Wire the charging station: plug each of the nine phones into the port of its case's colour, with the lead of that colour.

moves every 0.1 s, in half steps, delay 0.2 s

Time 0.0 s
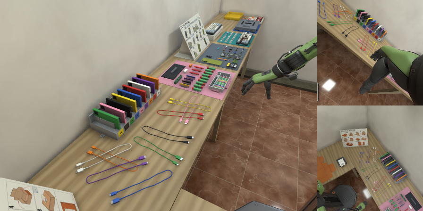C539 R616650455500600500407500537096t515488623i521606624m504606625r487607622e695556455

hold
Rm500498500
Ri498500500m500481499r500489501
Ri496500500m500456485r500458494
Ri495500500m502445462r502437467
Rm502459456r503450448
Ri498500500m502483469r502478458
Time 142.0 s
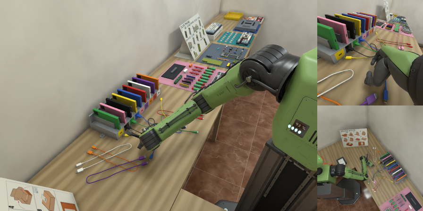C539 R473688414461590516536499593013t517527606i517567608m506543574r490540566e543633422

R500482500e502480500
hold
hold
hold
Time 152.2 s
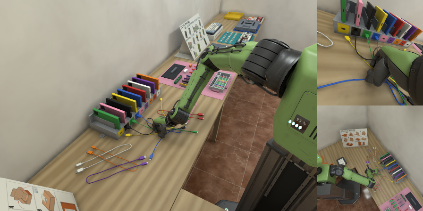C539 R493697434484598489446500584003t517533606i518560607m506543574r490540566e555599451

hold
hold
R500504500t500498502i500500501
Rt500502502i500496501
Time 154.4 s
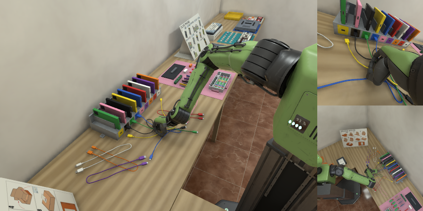C539 R493696434483598490446499584000t518538607i521552608m507543566r490540559e554597452

Rm500501498
R500498500498498500500
R498498502492494502500t500502498i500498498m500500502r500500502
R495496505486490501500t500498499i500505499m500497504r500499505
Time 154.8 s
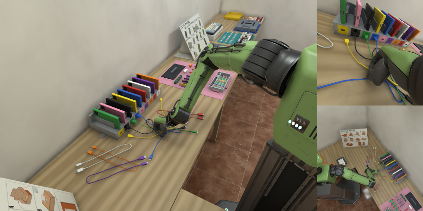C539 R493696434483598489446500584000t518538607i519552608m507544564r490541557e553596452

R497496505483488498500t500495500i499509500m500500505r500499506
R500498502483488496500i499509500m500500504r500499506
R502500500487494497500m500500503r500500504
R502502498i500501500m500500505
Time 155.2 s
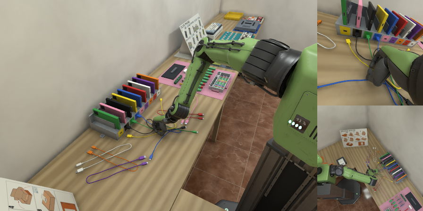C539 R492695434485596477440510579002t518534606i518559608m507543569r490540564e547587453

R502504500
R502506500500498500500
R500508500
R500508498
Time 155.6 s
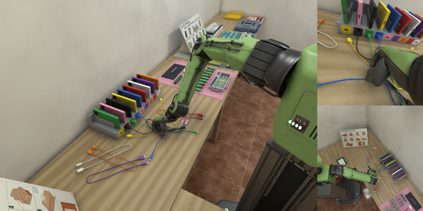C539 R493696434486596475439512578003t518533606i518561608m507543574r490540566e547587454

R500506492
R498504482498500502500i499501501
R495502468
R493502461497500503500
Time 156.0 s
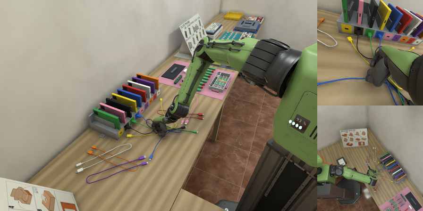C539 R492697433485596475439511578003t518533606i518560607m507543574r490540566e549590453

R492502457497502505500i499501502
R490504457497506505500
R487504454497508505500
R487504454497510505500i499501502
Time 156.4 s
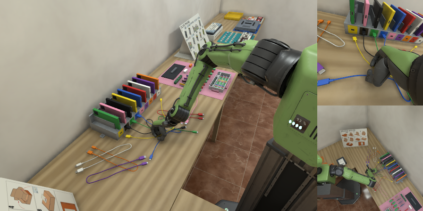C539 R491697425482595473440511579004t518533606i518560607m507543574r490540566e553596452

R487504454499516504500i499502502
R490504455498520502500
R490504457498522502500
R493504459498522500500
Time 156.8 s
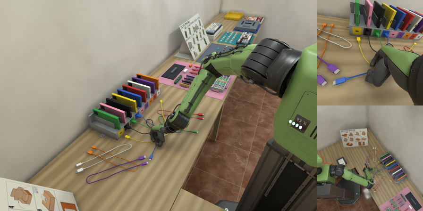C539 R488697417476594475449510585004t518533606i518561607m507543574r490540566e558607447

R492504463498520498500
R493504471498516498500i500500502
R496504480
Ri500499502
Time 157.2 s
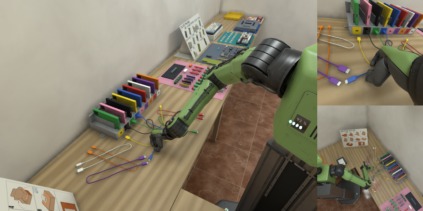C539 R487696410473594478462510592005t518533606i518562608m507543574r490540566e561617441

hold
hold
R499504496
Ri499499502
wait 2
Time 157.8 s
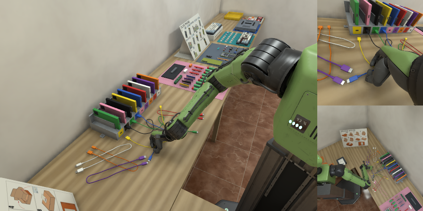C539 R487696409473594478462511592004t518533607i518562608m507543574r490540566e561618440

R500500500500500500500i500499501
hold
Ri500499501
hold
R500502498i500499500
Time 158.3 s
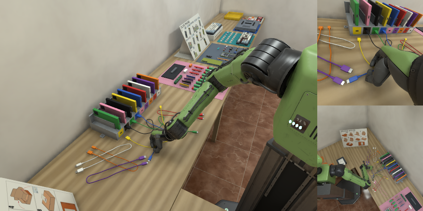C539 R487696409473594478462510592004t518533606i518561609m507543574r490540566e561618440

R500500500
hold
hold
hold
Rt500497500i499503499
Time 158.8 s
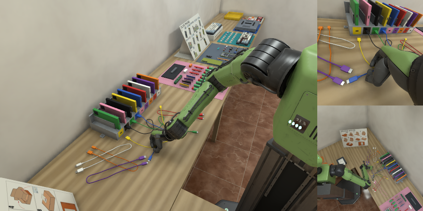C539 R487696410473594478462510592003t518533606i518560609m507543574r490540566e560618440

Rt500494500i499507499
Ri499508499
Ri499507500
R500498500
R500488498500500502500
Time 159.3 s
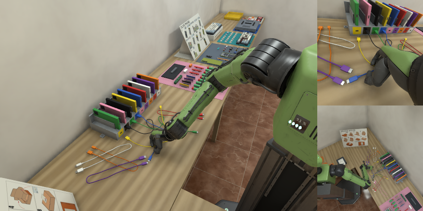C539 R487696409473594478462510592013t518528606i517567607m507543574r490540566e561618440

R497470497503502503500
R490446502508508506500i500498500
R481426506514516509500i500497500
R468422513517530511500
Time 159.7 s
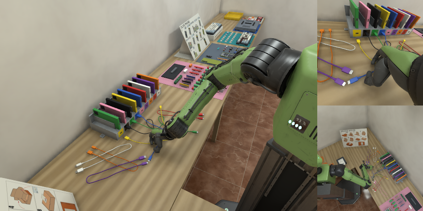C539 R486690410470593481464507593014t518527606i517569608m507543574r490540566e558615442

R457430518517544513500
R453448521513552511500
R455462520510554508500
R452478523506554507500
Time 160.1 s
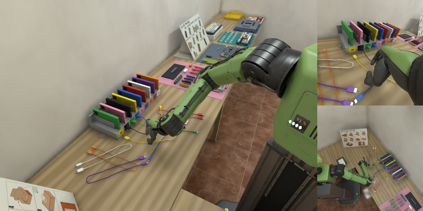C539 R478676414460592501490495599013t518527606i517567608m507543574r490540566e550618438

R446492524502556508500
R445514527497556507500
R447530526495554503500
R456538522494548499500
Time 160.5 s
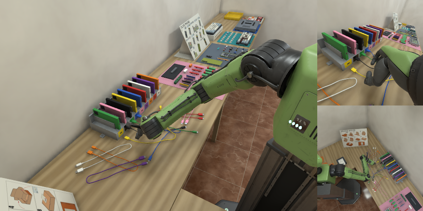C539 R466675420461590520535494594013t518527606i517567608m507543574r490540566e540626425

R467538516495542495500
R480532511496532493500
R489522505497524495500
R496512501497514497500
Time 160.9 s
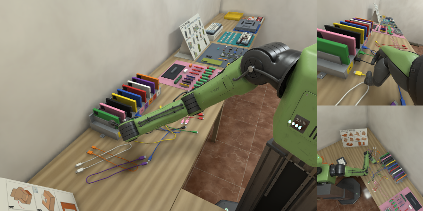C539 R460682423470592526557496582013t518527606i517567608m507543574r490540566e528629412

R498504500
R500500500500500500500
hold
R500500500
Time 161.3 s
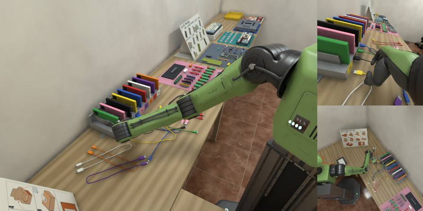C539 R459684423473592527562496578013t518527606i517567608m507543574r490540566e526629409

R500508500e500508500
R500520500e500520500
R500528500e500528500
R500522500e500522500
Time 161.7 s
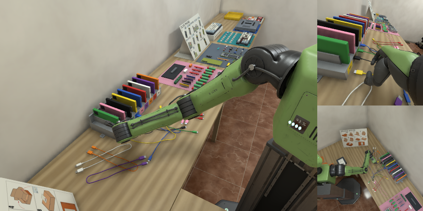C539 R459686423473592527562496578013t518527606i517567608m507543574r490540566e526631409

hold
hold
hold
hold
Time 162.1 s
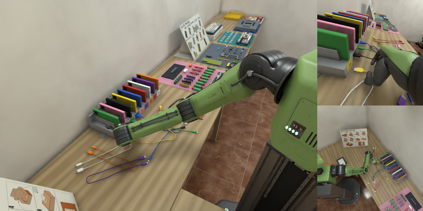C539 R459689423473592527562496578013t518527606i517567608m507543574r490540566e526634409

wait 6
R495506503498494502500
R488514509498486502500
R483518514497480503500
R481520515497478505500
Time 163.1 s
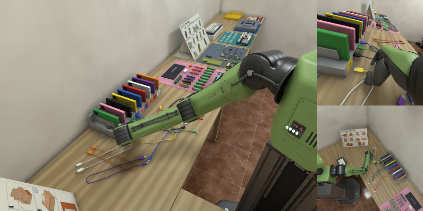C539 R458690423471592526560497580013t518527606i517567608m507543574r490540566e527634410

R480518513497480505500
R482518510497482503500
R485516507498488500500
R491516504498494498500
